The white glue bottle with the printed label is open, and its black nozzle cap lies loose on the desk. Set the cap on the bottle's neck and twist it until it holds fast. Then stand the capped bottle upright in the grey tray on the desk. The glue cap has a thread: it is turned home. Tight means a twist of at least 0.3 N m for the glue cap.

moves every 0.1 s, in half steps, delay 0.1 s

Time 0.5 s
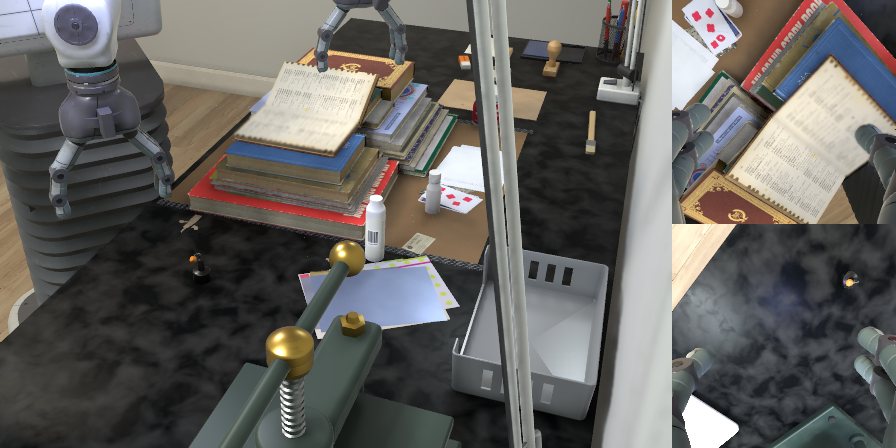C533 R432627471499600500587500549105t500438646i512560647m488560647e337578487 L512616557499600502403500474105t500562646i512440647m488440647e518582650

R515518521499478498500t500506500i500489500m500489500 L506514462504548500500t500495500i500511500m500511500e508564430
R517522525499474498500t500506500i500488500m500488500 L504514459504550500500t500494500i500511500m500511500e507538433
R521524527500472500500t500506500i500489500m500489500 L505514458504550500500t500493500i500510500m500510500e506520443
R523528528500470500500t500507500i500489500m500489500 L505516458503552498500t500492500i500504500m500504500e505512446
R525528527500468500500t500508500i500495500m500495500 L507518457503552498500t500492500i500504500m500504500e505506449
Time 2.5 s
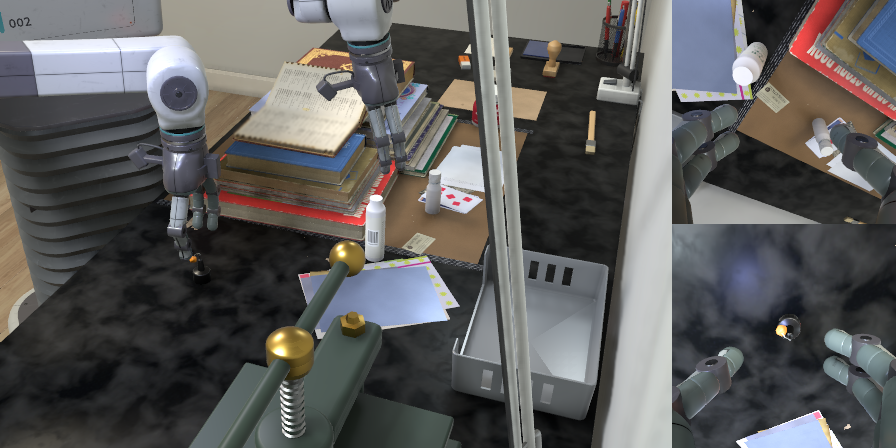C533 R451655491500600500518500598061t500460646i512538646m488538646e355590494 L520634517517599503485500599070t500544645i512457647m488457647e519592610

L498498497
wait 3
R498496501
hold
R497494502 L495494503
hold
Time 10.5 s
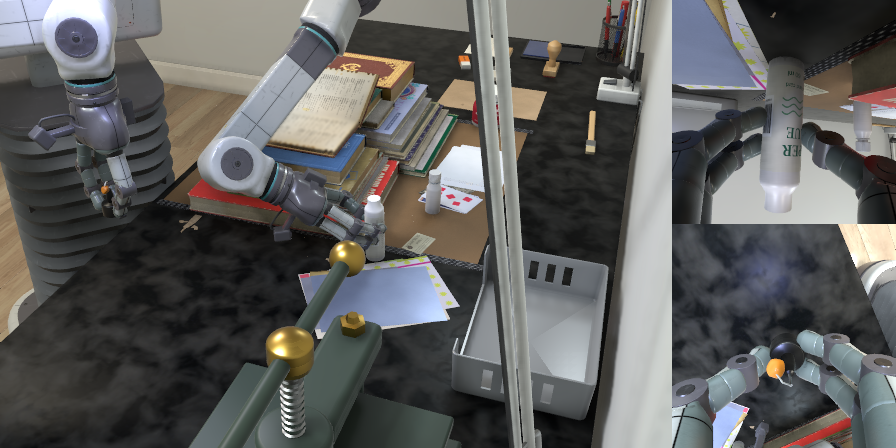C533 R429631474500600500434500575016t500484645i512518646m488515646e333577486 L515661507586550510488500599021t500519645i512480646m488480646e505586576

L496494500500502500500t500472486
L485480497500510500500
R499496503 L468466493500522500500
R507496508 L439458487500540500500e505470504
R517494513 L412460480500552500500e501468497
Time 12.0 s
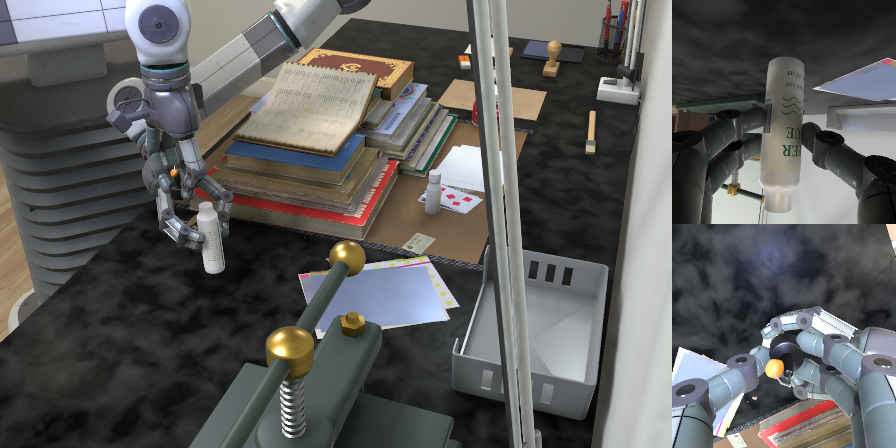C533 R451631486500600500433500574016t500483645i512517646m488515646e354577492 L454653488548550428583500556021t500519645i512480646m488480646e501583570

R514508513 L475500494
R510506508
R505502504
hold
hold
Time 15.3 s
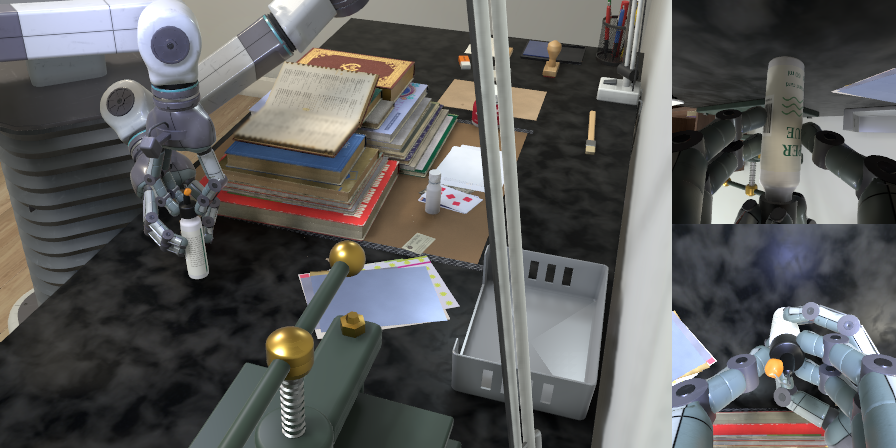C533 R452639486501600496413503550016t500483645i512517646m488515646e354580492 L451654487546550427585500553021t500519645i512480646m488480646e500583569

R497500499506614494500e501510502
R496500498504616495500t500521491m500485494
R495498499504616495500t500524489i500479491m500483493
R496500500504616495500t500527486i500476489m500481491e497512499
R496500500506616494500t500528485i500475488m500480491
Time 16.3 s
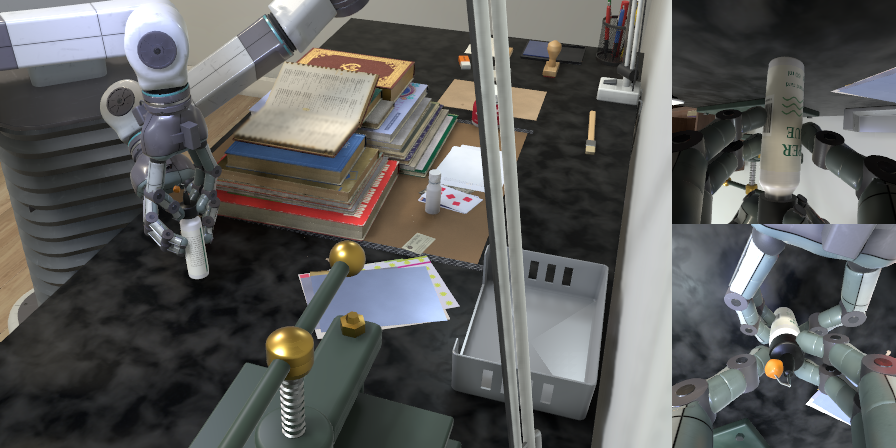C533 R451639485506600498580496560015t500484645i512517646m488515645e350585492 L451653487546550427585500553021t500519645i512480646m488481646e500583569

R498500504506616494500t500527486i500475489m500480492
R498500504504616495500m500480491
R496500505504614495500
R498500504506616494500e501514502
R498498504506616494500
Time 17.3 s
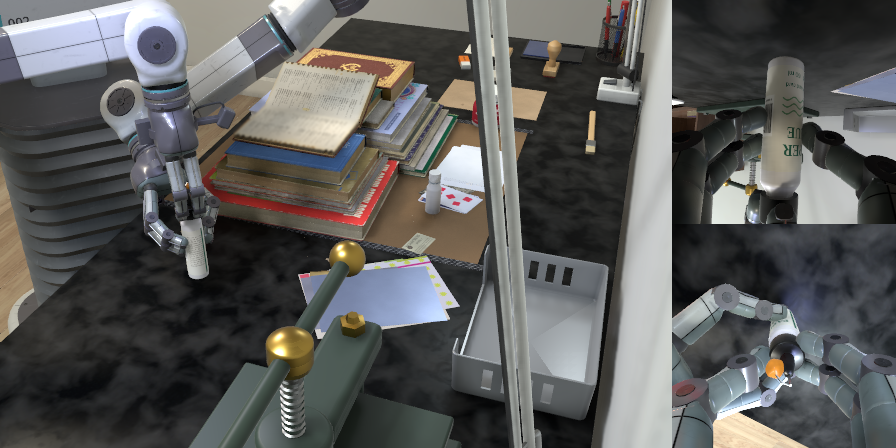C533 R451640486506600493521492402015t500484645i512517646m488515646e351592493 L451654487546550427585500553021t500519645i512481646m488481646e500584569

R498498501501546497500
R498498501502532499500
R498498501500518500500
R498498501500508500500 Lt500471485i500523490m500522491
hold
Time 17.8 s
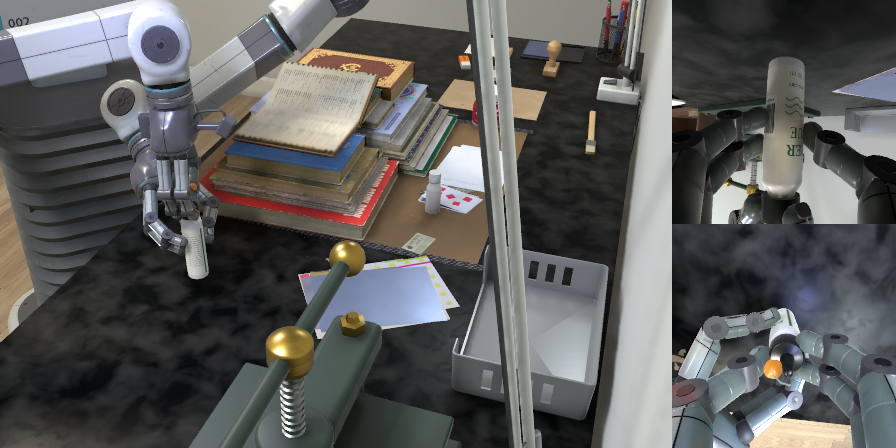C533 R451640487505600493489493401015t500484645i512517646m488515646e352594494 L451654487545550427585500552021t500520645i512482646m488481646e501583569

hold
R497500499500512500500
R497498499501522497500
R498498501501528497500
R498498501502526499500
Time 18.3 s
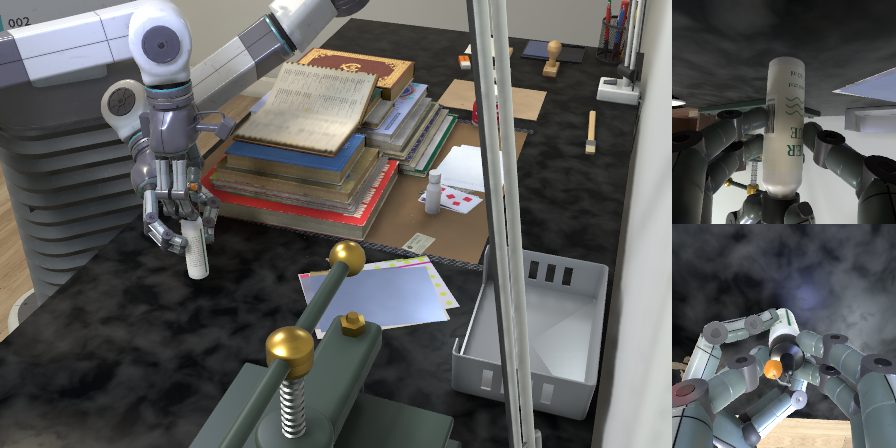C533 R451640487506600493478494403015t500483645i512517646m488515646e352594494 L451654487545550426585500552021t500520645i512482645m488481646e501583569

R498498501500518500500
R498496501500496500500 L498496501500500500500
hold
hold
hold
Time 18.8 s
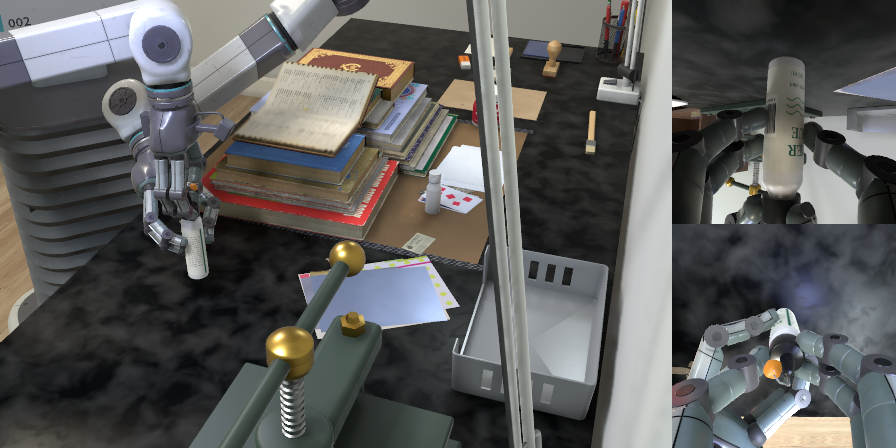C533 R451640487505600493476495403015t500483645i512517646m488515646e352595494 L451654486545551426586499551021t500520645i512482645m488482646e501583570

hold
Rt500521490i500481492m500485494 Lt500470485i500522492
Rt500507497i500493498m500495498
Rt500499500i500501500m500501500
Rt500499500m500501500
Rt500499500i500502500m500501500
Rt500499500i500502500m500502500
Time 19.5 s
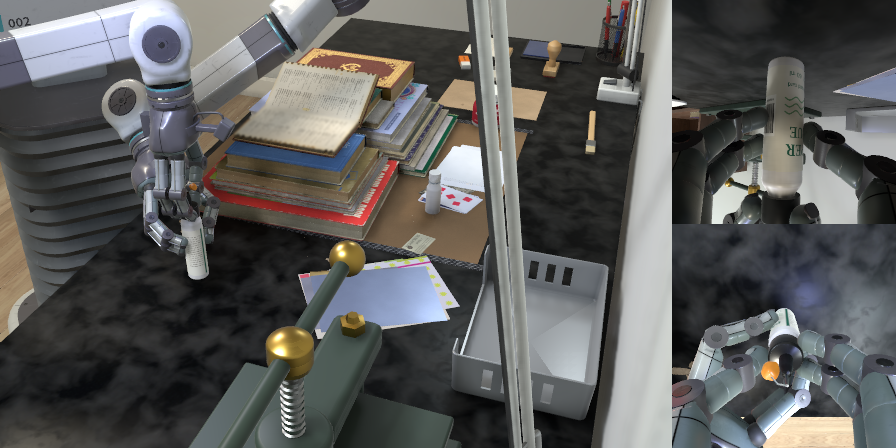C533 R451639486505600493476494403021t500480645i512519646m488517646e352595494 L451654487545551426585500552021t500520645i512481646m488481646e501583570

Rt500496500i500506500m500506500
Rt500488500i500512500m500514500
Rt500485499i500514500m500515500
Rt500490500i500509500
Rm500505500
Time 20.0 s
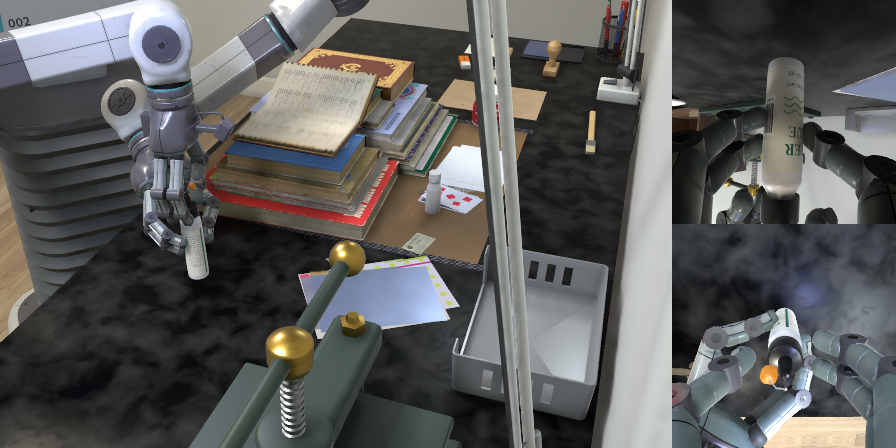C533 R451640486505600493475495403049t500466645i512532646m488532646e352595494 L451654487545551427585500552021t500520645i512481646m488481646e501583569

hold
Ri500501500
R497498502
R497496502
R497482502
R498464501
R499442503
R495424503
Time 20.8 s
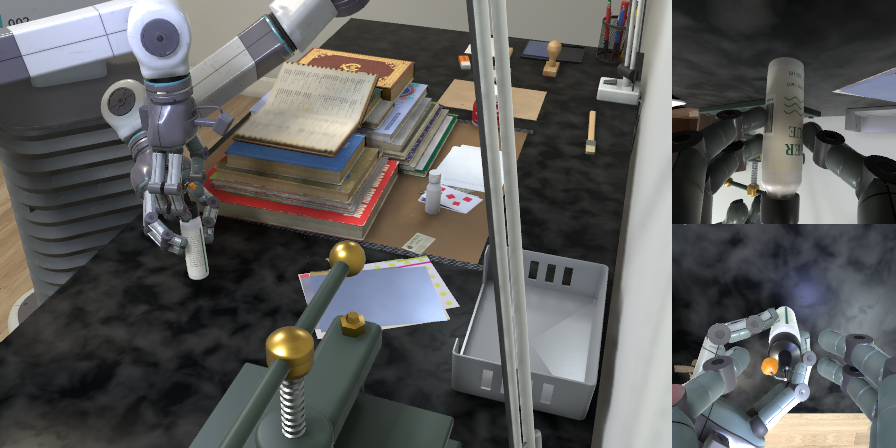C533 R451635487505600493475495403052t500465646i512534646m488533646e353592494 L451654486545551427585500552021t500520645i512481646m488481646e501583569

R474408503e486446485
R450412506e460432475 L499494503
R422432506e429434470 L504478500
R407462511500500500500e415462473 L516462495
R410480509e419488480 L541446487
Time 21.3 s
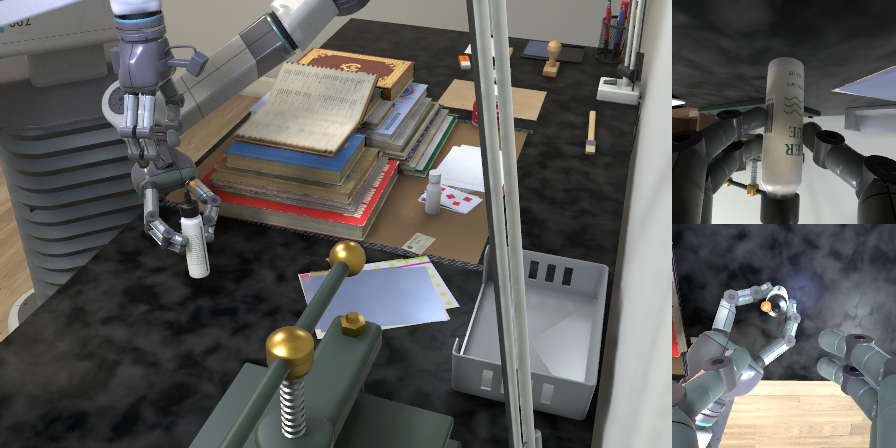C533 R439616488506600492475494403052t500465646i512534646m488533646e339578488 L452651486545551426585500552021t500520645i512481646m488481646e502581571

R423486508e429488486 L567440479500498500500
R443490506e444476491 L591450473501498502500
R459494505e460480495 L605466469
R480496505 L611482468e533502557
L615492467502498499500e529518553
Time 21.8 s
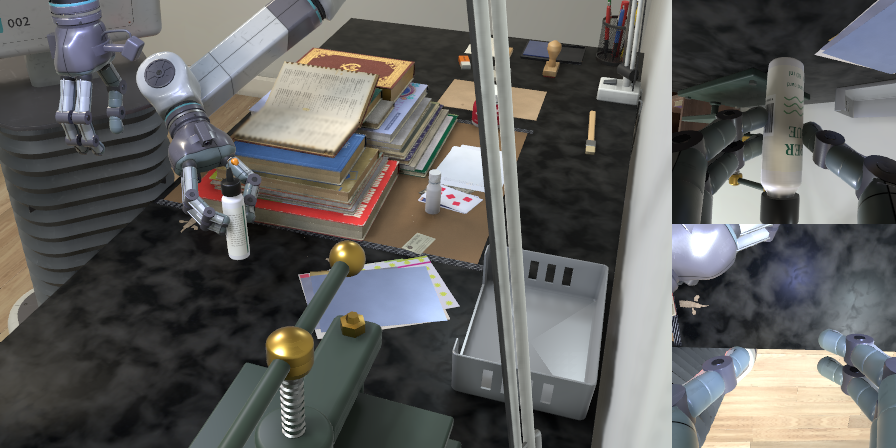C533 R423613489506600492475494403052t500465646i512534646m488533646e326575485 L476640478546551427585500553021t500520645i512481646m488481646e512574585

L614498468e521510541
R498496501 L615496467e516498532
L609494469501500502500e509496520
L610492466e505498513
L613494467e501500506
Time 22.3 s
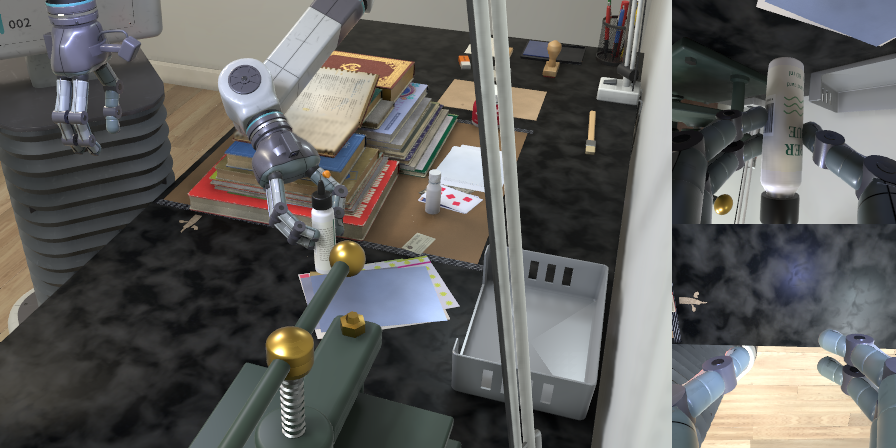C533 R424613489506600493475494403052t500465646i512534646m488533646e326575485 L506640469546553429584500554021t500519645i512481646m488481646e516575593

L614498468500498500500e499502498
L613496467
L613496467
L610496466503500501500
L609500469
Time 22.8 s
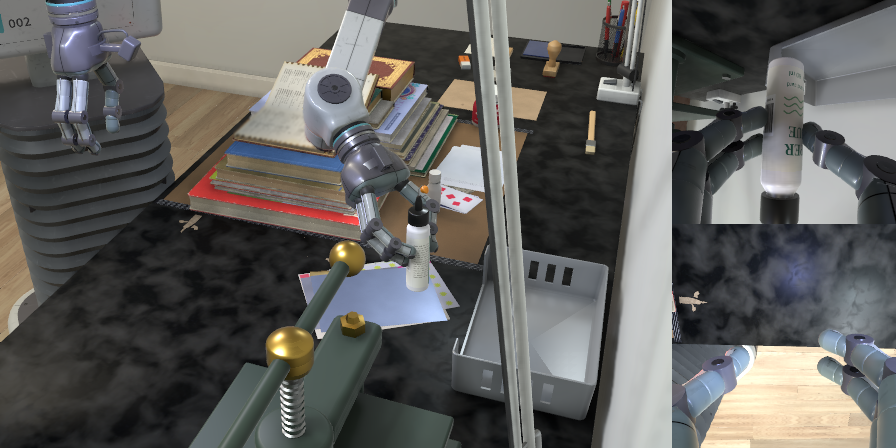C533 R424613489505600493475494403052t500465646i512534646m488533646e326575485 L534640461547553429584500555021t500519645i512481646m488481646e515576592

L605514469e478518455
L595534472500498500500e471532447
L569552478e468548449
L542562489e469558455
L522556494
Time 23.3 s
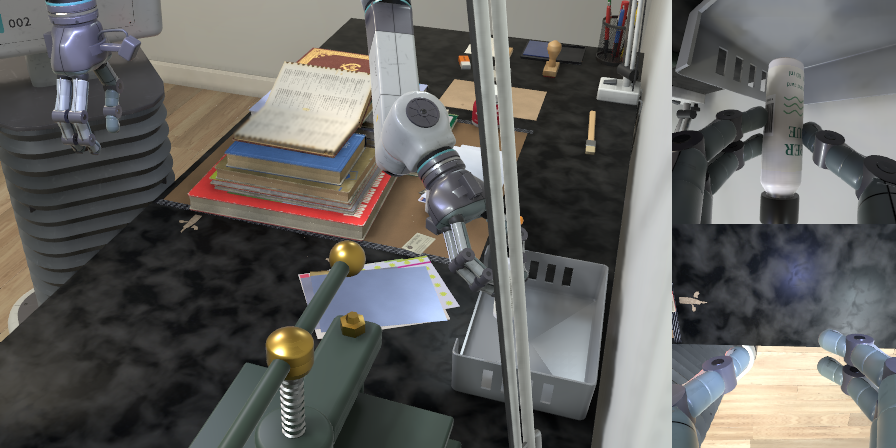C533 R424614489505600493475494403052t500465646i512534646m488533646e326575485 L558649453547555430583499555021t500519645i512481646m488481646e509584581

L509542499
L499522503
hold
L497496502
hold
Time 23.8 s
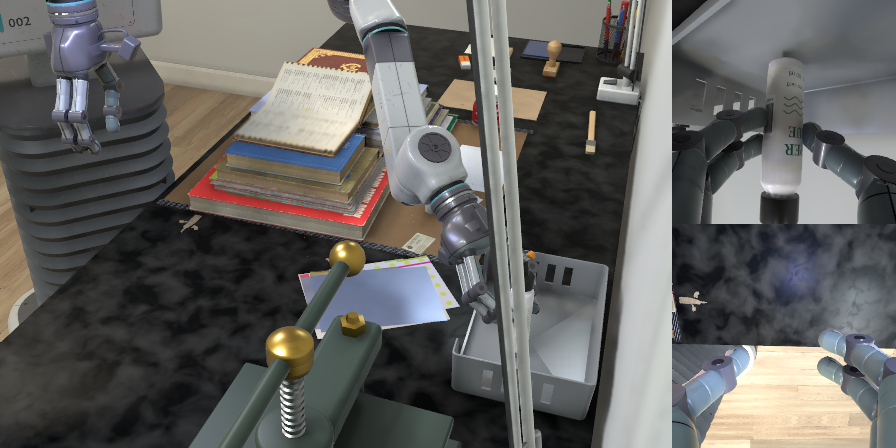C533 R424613489505600493475494403052t500465646i512534646m488533646e326575485 L561657453547554430583499555021t500519645i512481646m488481646e507589579

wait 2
L497498502
L498500501503500501500
L498502501504500502500
L500502500505500504500
L498504501
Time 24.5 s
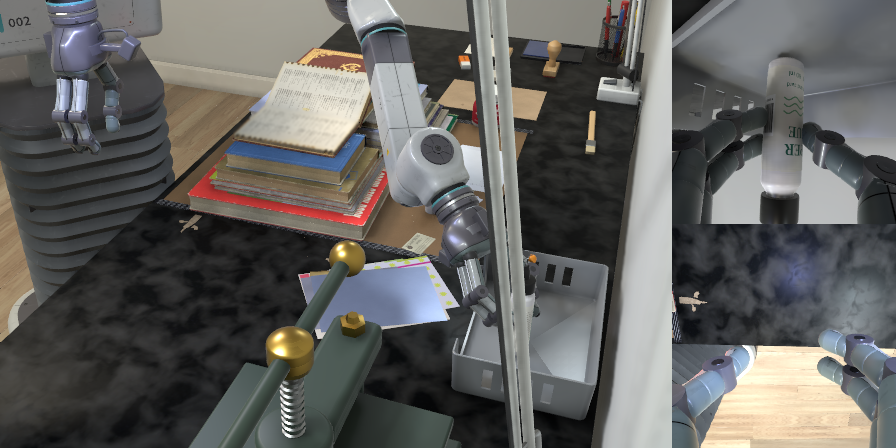C533 R424613489505600493475494403052t500465646i512534646m488533646e326575485 L561659452546557432583500555021t500519645i512481646m488481646e506589577

L496504500e489516490
L496506505e491522493
L498506504e490518492
L497496502e492504491
Le494500490
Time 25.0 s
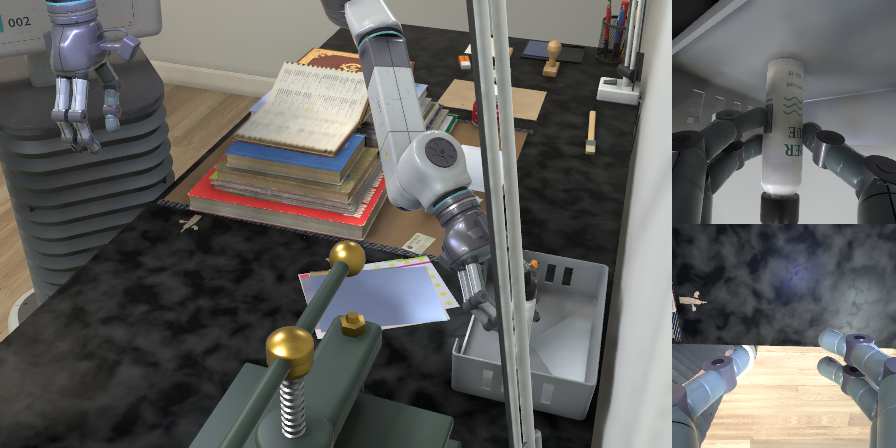C533 R423613490505600493475494403052t500465646i512534646m488533646e326575485 L561660452546557432583500555021t500519645i512481646m488481646e505590577

L497496502
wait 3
L498496504t500479491i500517494m500515495
Lt500494498i500505499m500505499
Lt500501500i500499500m500499500
Lt500501500i500499500
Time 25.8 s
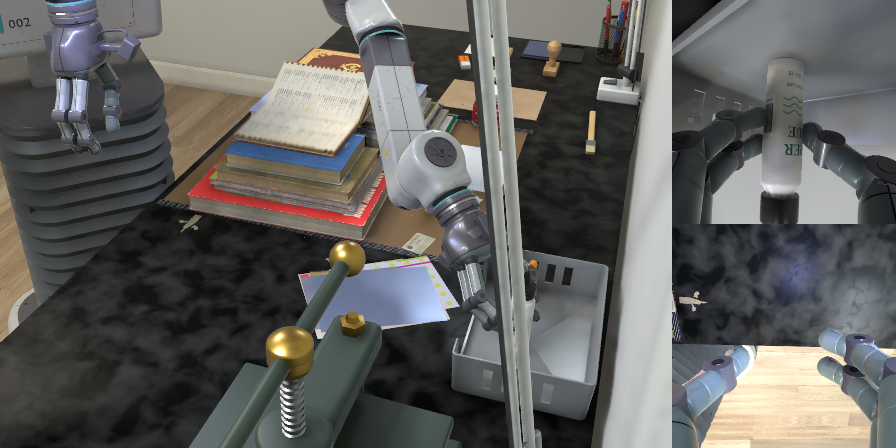C533 R424613489505600493475494403052t500465646i512534646m488533646e326575485 L561660452545557432583500555025t500521645i512479647m488479646e506590577

Lt500501500i500498500m500498500
Lt500502500i500498500m500498500
Lt500506500i500494500m500494500
Lt500512500i500489500m500489500
Lt500512500i500489500m500489500
Li500492500m500492500
hold
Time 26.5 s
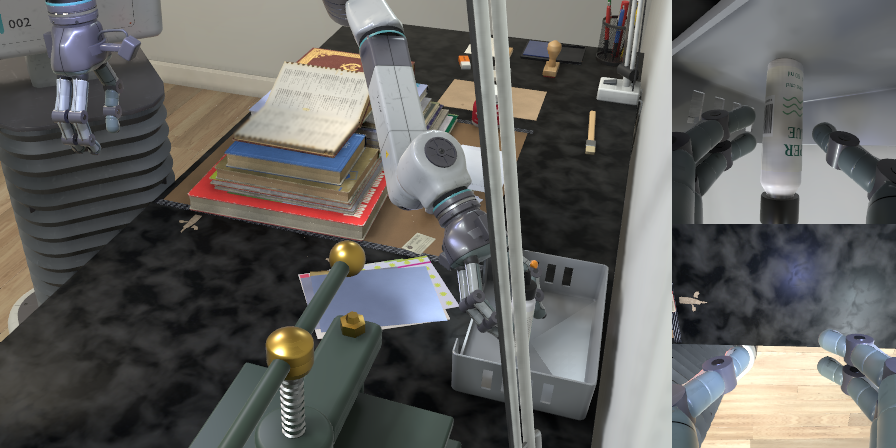C533 R424613489505600493475494403052t500465646i512534646m488533646e326575485 L561660452546557432583500555049t500534646i512468647m488468647e506590577

hold
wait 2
L496494505
L490492515
L481486527
L471476542
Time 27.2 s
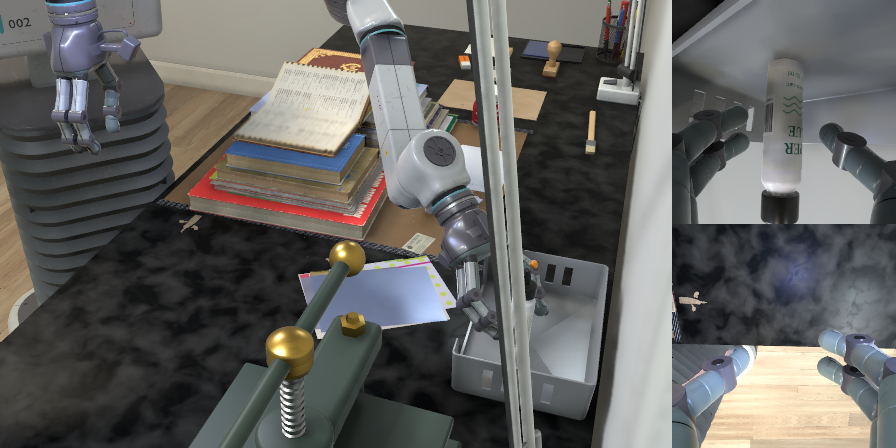C533 R424613489505600493475494403052t500465646i512534646m488533646e326575485 L560660454546557432583500555053t500536645i512465647m488466647e508588581

L464464553
L460452558
L461444555
L466446545
L473452537
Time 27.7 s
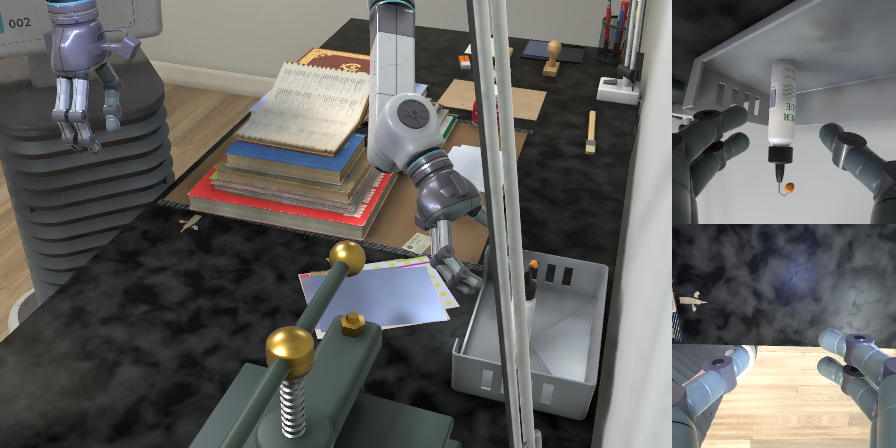C533 R424613490505600493475494403052t500465646i512534646m488533646e326575485 L550648468546557432583500555053t500536645i512465647m488466647e517580598

L480464526
L488476519
L492486510
L496492505
hold
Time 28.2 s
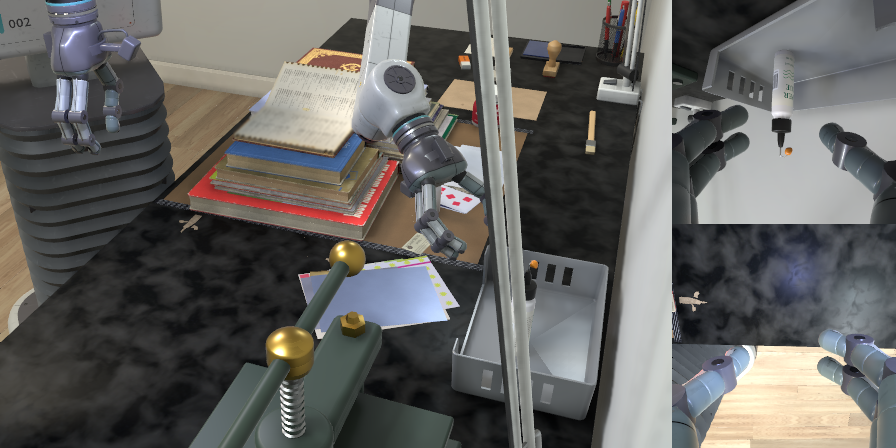C533 R424613489505600493475494403052t500465646i512534646m488533646e326575485 L548643472546557432583500555053t500536645i512465647m488466647e519577603

hold
hold
hold
hold
hold
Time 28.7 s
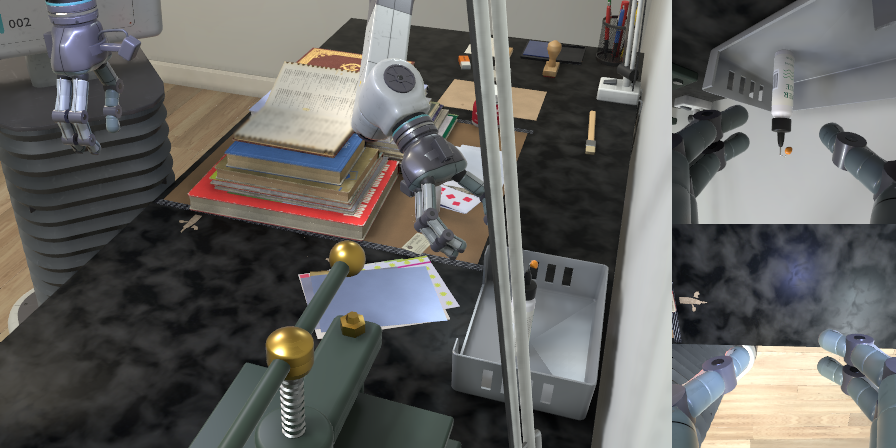C533 R424613489505600493475494403052t500465646i512534646m488533646e326575485 L548643472546557432583500555053t500536645i512465647m488466647e519577603

hold
hold
hold
hold
hold
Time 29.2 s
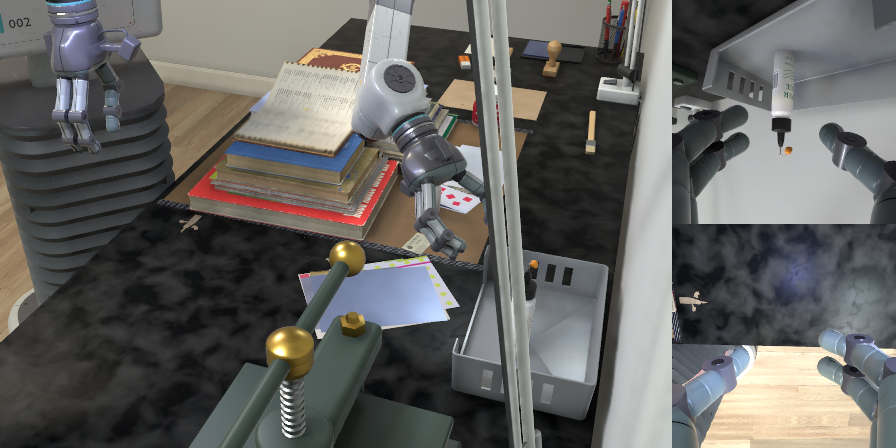C533 R424613489505600493475494403052t500465646i512534646m488533646e326575485 L548643472546557432583500555053t500536645i512465647m488466647e519577603

done
